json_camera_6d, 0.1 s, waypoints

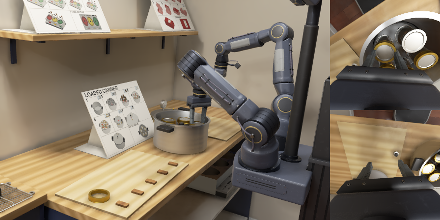R 286 -103 1976, -7 97 25, -33 21 -92, 76. L 154 51 1764, -7 96 26, -87 7 -50, 53. Base. Camera 613, 7 -97 -25
{"right": {"position": [0.286, -0.103, 1.976], "rotation": [0.942, 0.144, -0.304, -0.330, 0.215, -0.919], "gripper": 0.076}, "left": {"position": [0.154, 0.051, 1.764], "rotation": [0.495, 0.257, -0.830, -0.866, 0.068, -0.495], "gripper": 0.053}, "base": [0.000, 0.000, 0.000]}

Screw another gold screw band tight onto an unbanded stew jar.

{"right": {"position": [0.285, -0.103, 1.977], "rotation": [0.942, 0.143, -0.304, -0.330, 0.215, -0.919], "gripper": 0.076}, "left": {"position": [0.152, 0.067, 1.767], "rotation": [-0.162, 0.237, -0.958, -0.984, -0.106, 0.141], "gripper": 0.053}, "base": [0.000, 0.000, 0.000]}
